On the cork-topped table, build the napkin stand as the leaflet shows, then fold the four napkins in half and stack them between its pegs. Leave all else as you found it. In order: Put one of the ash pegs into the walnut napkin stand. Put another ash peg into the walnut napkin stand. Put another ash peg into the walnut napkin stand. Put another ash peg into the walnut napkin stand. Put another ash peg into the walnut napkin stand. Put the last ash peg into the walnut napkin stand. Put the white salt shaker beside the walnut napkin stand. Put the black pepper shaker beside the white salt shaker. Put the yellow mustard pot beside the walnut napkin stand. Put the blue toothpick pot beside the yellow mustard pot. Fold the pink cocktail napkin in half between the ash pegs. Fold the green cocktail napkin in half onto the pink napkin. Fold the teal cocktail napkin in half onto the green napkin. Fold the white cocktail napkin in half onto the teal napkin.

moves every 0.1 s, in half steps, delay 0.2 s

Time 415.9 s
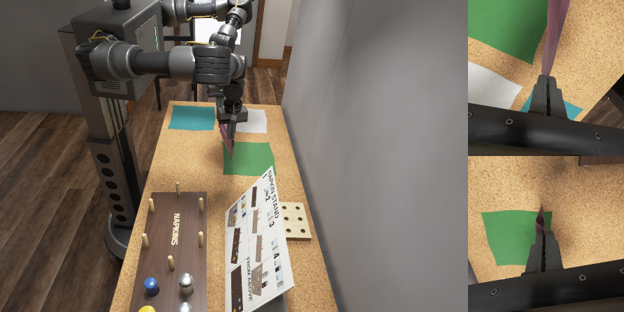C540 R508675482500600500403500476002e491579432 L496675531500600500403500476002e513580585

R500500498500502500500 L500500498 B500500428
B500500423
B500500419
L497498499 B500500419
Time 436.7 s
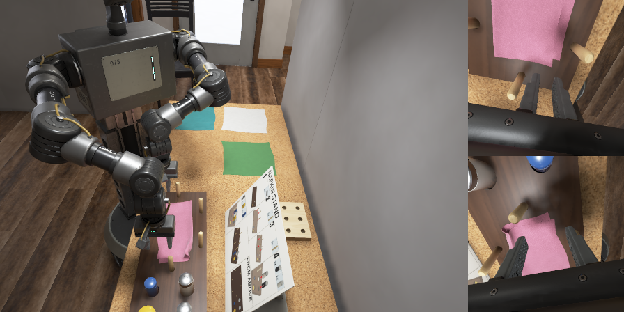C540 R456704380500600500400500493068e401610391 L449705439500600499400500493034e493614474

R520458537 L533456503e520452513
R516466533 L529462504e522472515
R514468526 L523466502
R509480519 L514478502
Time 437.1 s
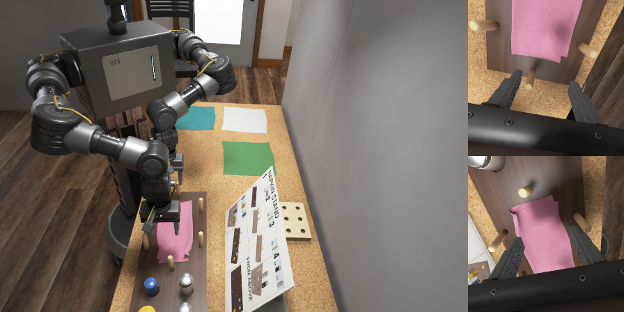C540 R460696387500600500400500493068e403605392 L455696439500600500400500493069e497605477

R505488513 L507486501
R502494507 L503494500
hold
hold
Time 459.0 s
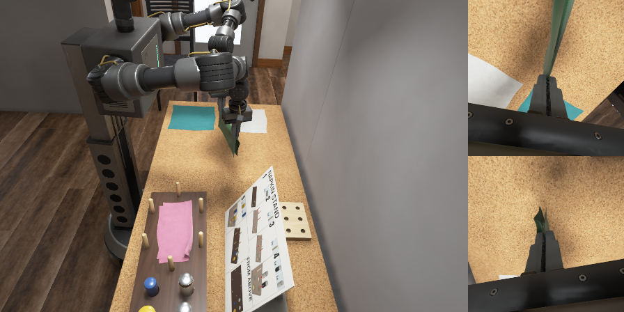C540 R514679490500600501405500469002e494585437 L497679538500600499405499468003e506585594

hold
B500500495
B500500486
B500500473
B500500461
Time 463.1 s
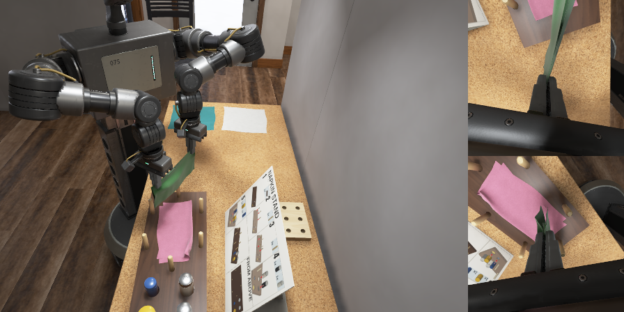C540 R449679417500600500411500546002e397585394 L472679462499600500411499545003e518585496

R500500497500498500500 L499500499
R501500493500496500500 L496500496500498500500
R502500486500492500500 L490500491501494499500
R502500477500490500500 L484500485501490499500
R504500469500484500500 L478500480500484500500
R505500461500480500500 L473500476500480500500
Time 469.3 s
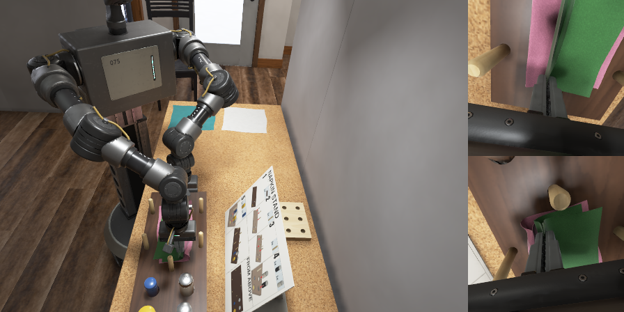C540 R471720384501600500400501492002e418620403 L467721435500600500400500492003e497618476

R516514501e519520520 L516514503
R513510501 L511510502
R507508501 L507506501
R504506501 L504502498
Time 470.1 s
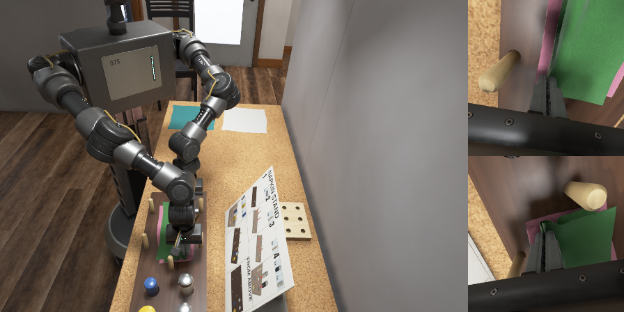C540 R475724385501600500400501492002e424627409 L471724435500600500400500492003e500621477

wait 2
R501498499
hold
R503496500
R504498501
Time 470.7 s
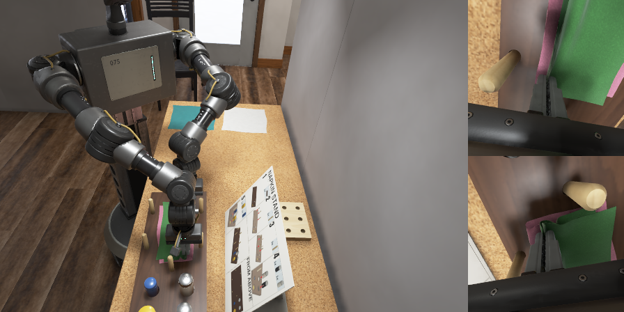C540 R475724384501600500400501492002e424627409 L471724435500600500400500492003e500621477

R507496501
R507498501
R508498500
R507500501
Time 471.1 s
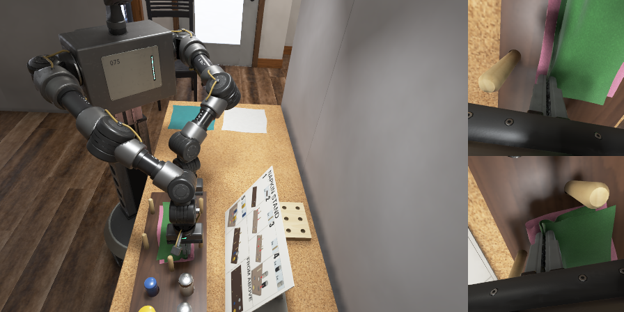C540 R476723385501600500400501492002e425627410 L471724435500600500400500492003e500621477

R509500502
R507500501
R507500501
hold
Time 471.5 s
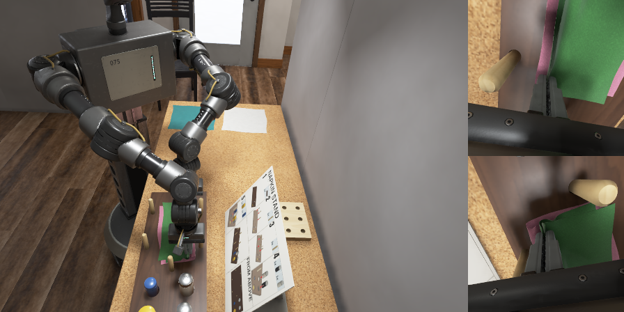C540 R477723385501600500400501492002e427628413 L471724435500600500400500492003e500621477

hold
hold
R499500499501494501500 L497496500500494500500
R496500499500490503500 L496492499500490500500
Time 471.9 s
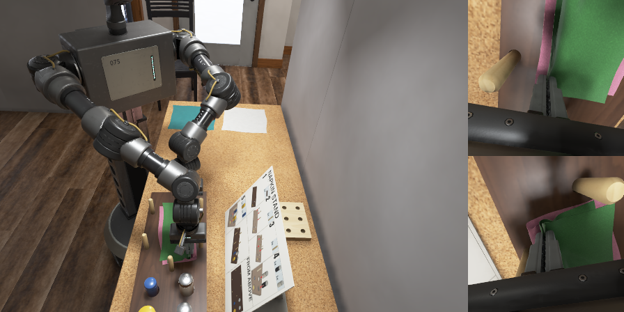C540 R478723385501600500400501492002e427628413 L471724435500600500400500492003e500621477

R493498499 L493488499500490500500
R487492499 L490488499
R481486497 L484484499
R479480497e470480465 L479480500500502500500
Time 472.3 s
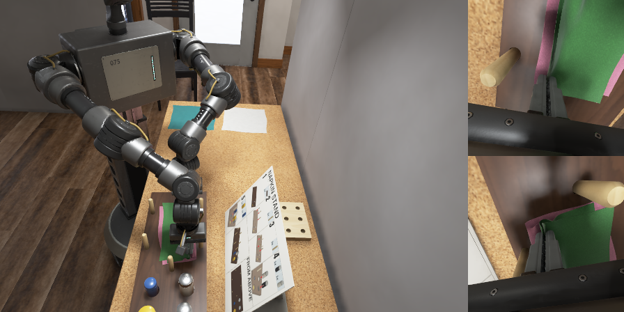C540 R477723385499600500401499488002e428628414 L470723435500600500401500487003e500621477

R476476497e466480464 L477478498e485478492
R473474497 L474476499e485478489
R473472497500502500500 L476474497
R472476499 L474474499500502500500
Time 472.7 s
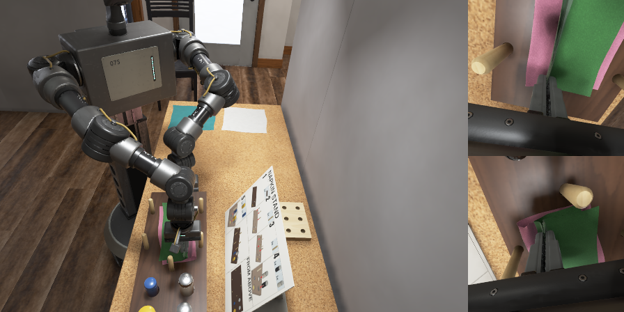C540 R472719384500600500401500488002e421623406 L466719434500600500401500488003e497617476

R474474499 L476476500
R472476499 L476476500
R472474499500502500500 L476474500
R473474497 L477474498501502501500
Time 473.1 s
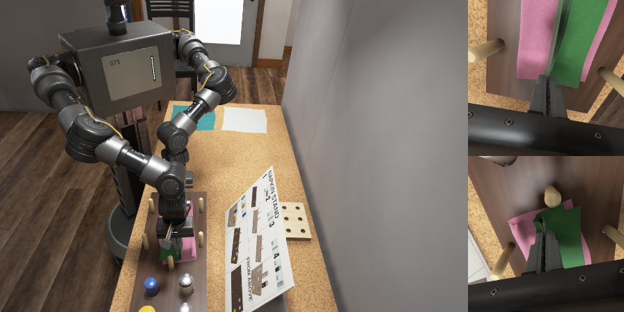C540 R467714384500600500401500489002e414618399 L461714434500600500401500489003e495614475

R473474497 L476474497
R473474497 L476474497500502500500
R473472497501502501500 L476474500
R474474499 L476474500
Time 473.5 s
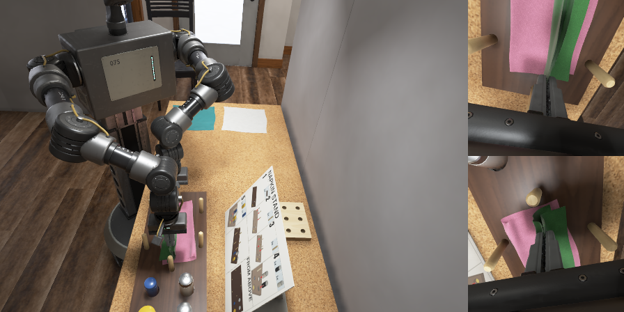C540 R462709383500600500401500490002e407614395 L457709434500600500400500490003e493611474

R474474499500502500500 L477472498500502500500
R477472498 L480472498
R480470498500502500500e481466491 L483470498
R484468499 L486468501500502500500
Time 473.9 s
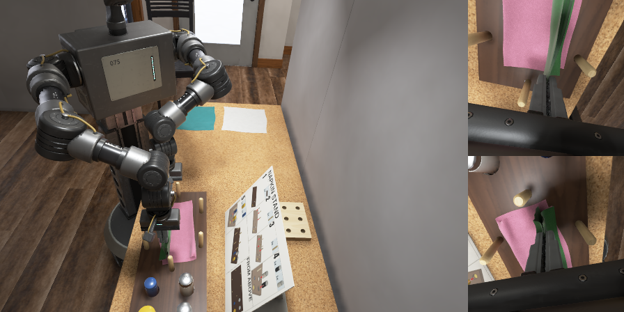C540 R457704383500600500400500491002e402610392 L452704434500600500400500491003e491608473

R490466499500502500500 L493468502
R494470500500502500500 L500470503500502500500
R506472500 L510474501
R517482502 L518480500
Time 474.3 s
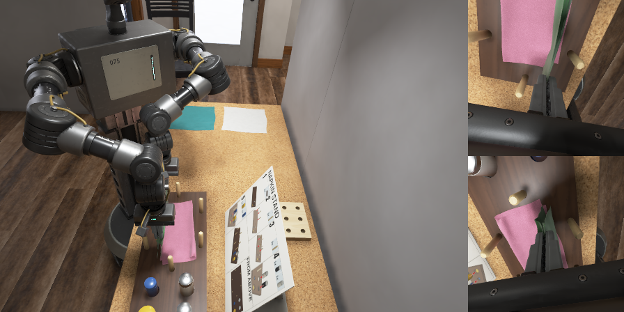C540 R455698383500600500400500492002e399604391 L451698434500600500400500492003e490603473

R530488503 L528488501
R534494504 L534494504
R537496504 L539496505e525488514
R537496504 L539496505
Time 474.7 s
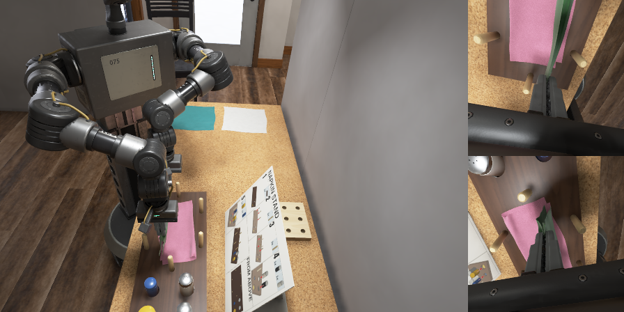C540 R458695383500600500400500493002e401603392 L454695434500600500400500493003e492601474

R536496502 L537496504
R536496502 L536496502
R537498504 L537498504
R537500504 L537500504
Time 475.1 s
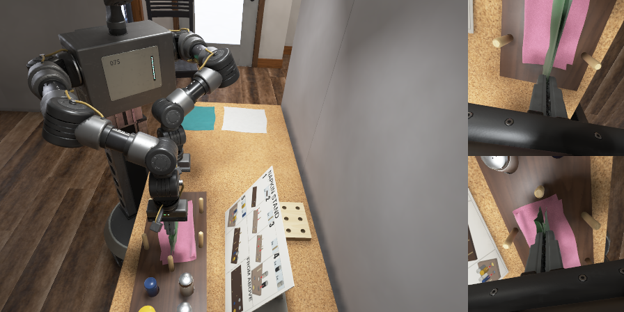C540 R466694384500600500400500493002e410604397 L462694434500600500400500493003e498600477

R537504504 L537504504
R537506504 L536506505
R534506504 L534506504
R530506503 L530504503
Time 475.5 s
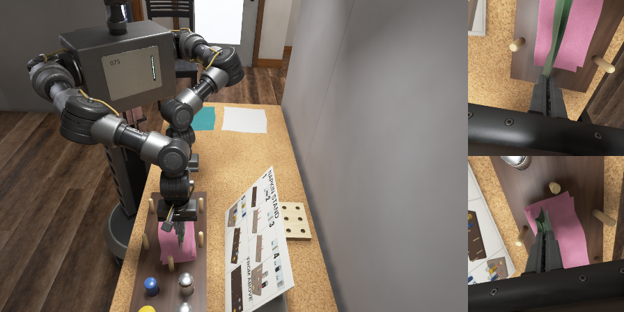C540 R473695384500600500400500493002e418606403 L469695435500600500400500493003e502600480

R526504501 L524504503
R520504502 L520504502
R514502502 L514504502
L509502502
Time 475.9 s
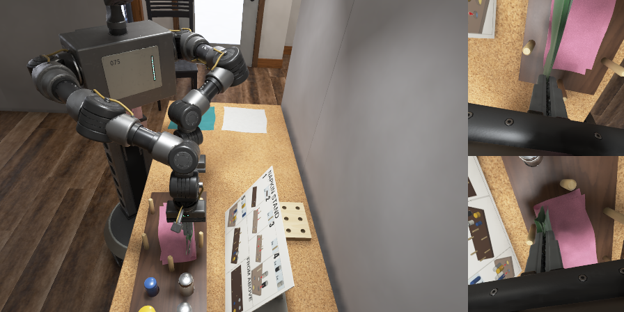C540 R478696385500600500400500493002e424609408 L474696435500600500400500493003e505600482

R503500500
L500500500
hold
hold
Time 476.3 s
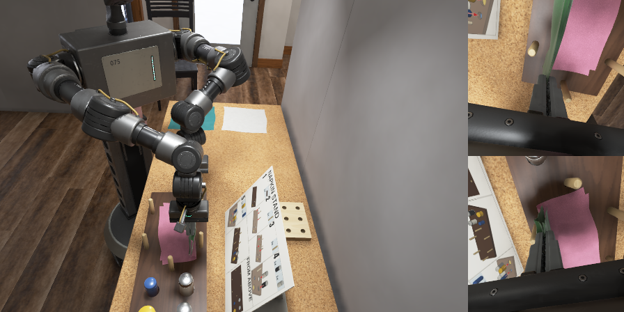C540 R479696385500600500400500493002e425609410 L476696435500600500400500493003e506601482

hold
hold
hold
hold
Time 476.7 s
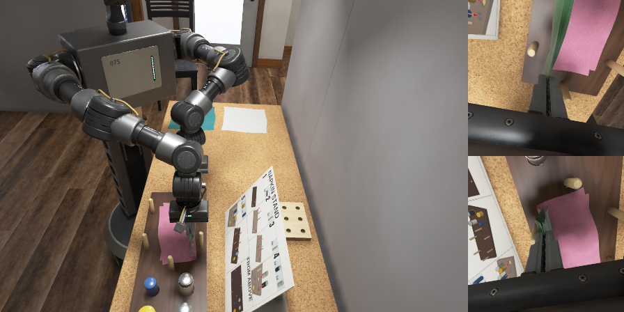C540 R479696385500600500400500493002e425609410 L476696435500600500400500493003e506601482

hold
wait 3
R500502500
R500504500 L501504501
R501508501 L501508501
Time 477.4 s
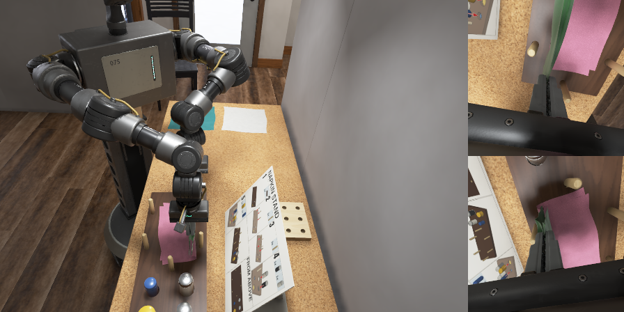C540 R479696385500600500400500493002e425609410 L476696435500600500400500493003e506601482

R501510501 L501512501
R500514500500502500500 L499514501
R496518499 L497518500500502500500
R490520499 L492520500
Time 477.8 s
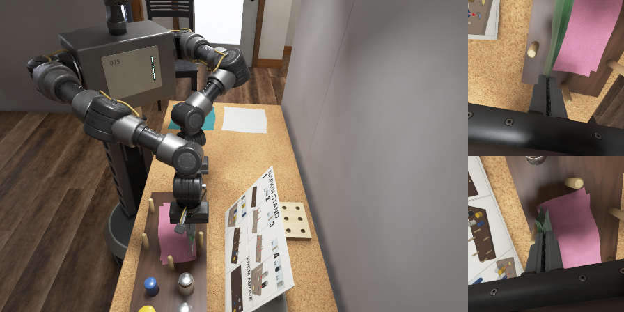C540 R480698385500600500400500493002e426611410 L476698435500600500400500493003e506602482

R487520499 L486520498
R483520498 L482520500
R480518498 L480518498e485510489
R480518498 L480518498e485510489
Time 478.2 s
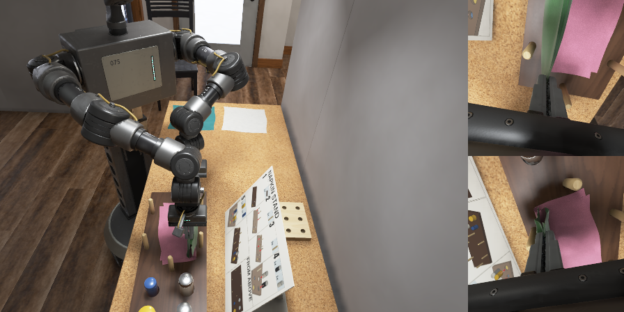C540 R477702385500600500400500494002e423613408 L474702435500600500400500494003e505605480

R480518498 L480518498e481510488
R480518498 L479518500
R479520500 L479518500
R480518498 L480518498
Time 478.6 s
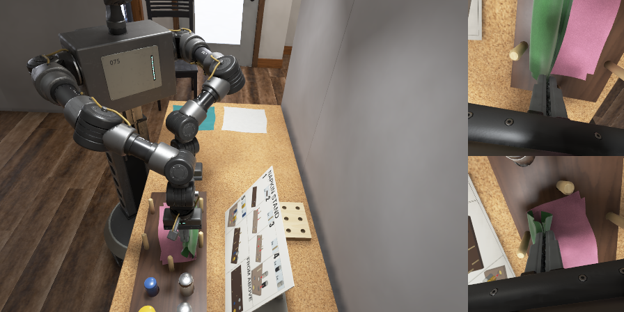C540 R473706384500600500400500494002e419614404 L470706435500600500400500493003e502607479

R480520498 L480520498
R480518498 L482520500
R480518498 L479518500
R480518498 L479518500
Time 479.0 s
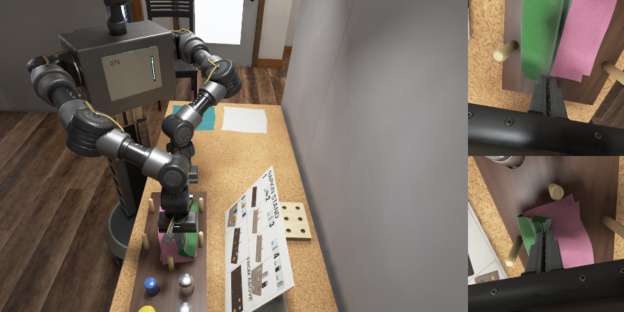C540 R470709384500600500400500493002e416616401 L466709435500600500400500493003e499610477

R480518498 L480518498
R480518498 L482518500
R480518498 L480518498
R480520498 L479520500
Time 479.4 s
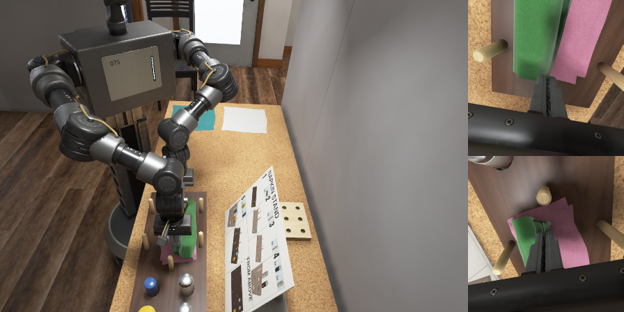C540 R466713384500600500400500494002e412617398 L462713434500600500400500493003e496613475

R479520500 L480520498
R480518498 L480518498
R480516498 L480518498
R479518497 L479518500
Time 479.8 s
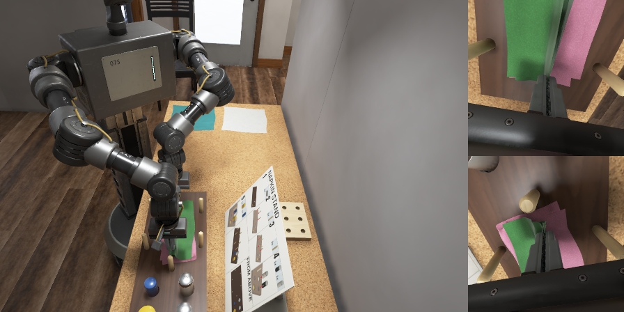C540 R462717384500600500400500493002e409619396 L458717434500600500400500493003e493617474

R477518498 L480518498
R479518500 L479516500e487524496
R480516498 L479516500e487530496
R482516500 L480516498
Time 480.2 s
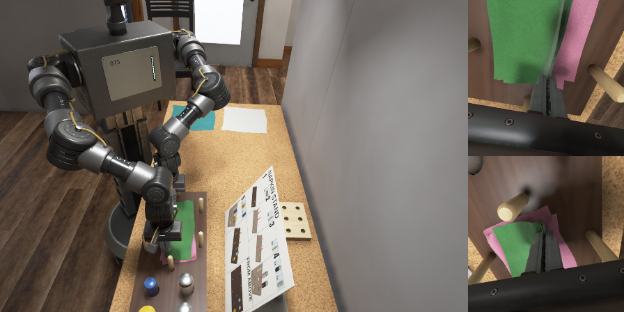C540 R458720383500600500400500494002e405621394 L454720434500600500400500494003e490620473

R483516498 L483516498
R484512499 L484512499
R487510499 L487510499
R492506500 L492506500
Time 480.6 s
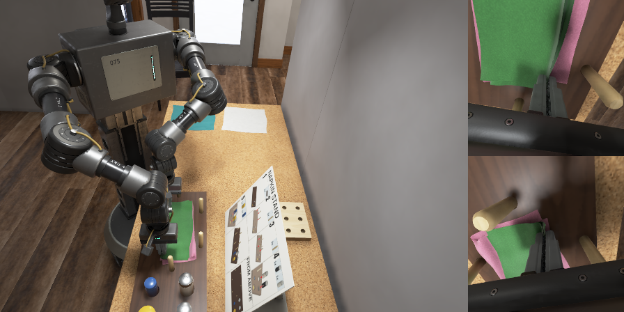C540 R455723383500600500400500494002e403622393 L451723434500600500400500493003e488624472

R496504499 L494504500
hold
R499500499
hold
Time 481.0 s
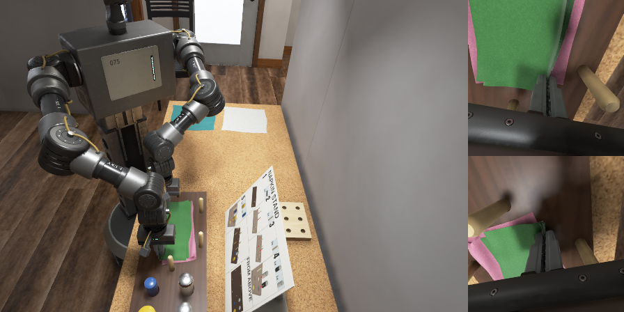C540 R453724383500600500400500494002e402623392 L450724433500600500400500494003e486625472

hold
R500500500
hold
L499500501
R497500500 L497500500
R494500500 L494500500
R492500500 L492500500
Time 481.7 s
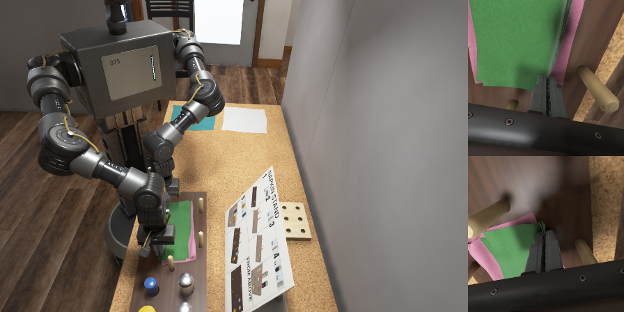C540 R453724383500600500400500494002e402623392 L449724433500600500400500494003e486625472

R490500499 L490500499
R490500499 L490502499
R490500499 L490500499
R493500499 L492500500
